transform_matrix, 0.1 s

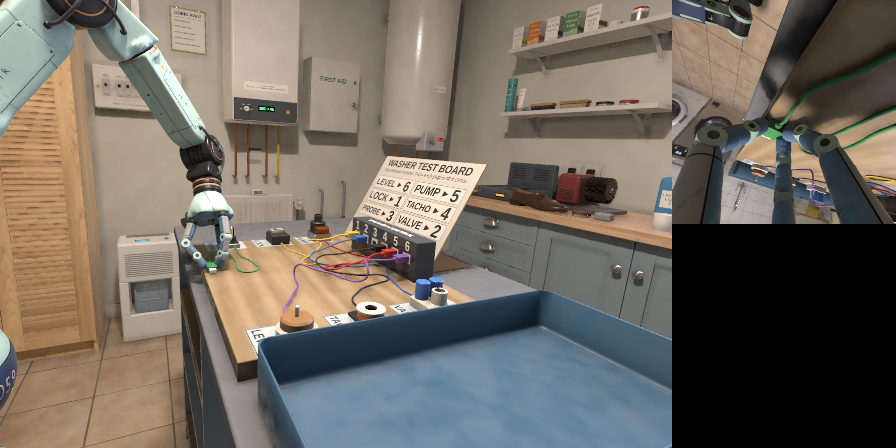R 379 74 866, 4 -52 -85, 100 2 3, 11, tips 0 -28 146, 5 3 147, -5 2 146. Base. Camera 278 -703 1116, 42 88 -21, 90 -42 5
matrix: -0.004 0.999 0.041 0.379 0.854 0.024 -0.520 0.074 -0.521 0.033 -0.853 0.866; gripper: 0.011; thumb: 0.000 -0.028 0.146; index: 0.005 0.003 0.147; middle: -0.005 0.002 0.146
base: 0.000 0.000 0.000

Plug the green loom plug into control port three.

matrix: -0.024 0.999 0.041 0.380 0.857 0.042 -0.514 0.075 -0.515 0.023 -0.857 0.872; gripper: 0.030; thumb: 0.000 0.002 0.130; index: -0.029 -0.017 0.110; middle: 0.029 -0.017 0.111
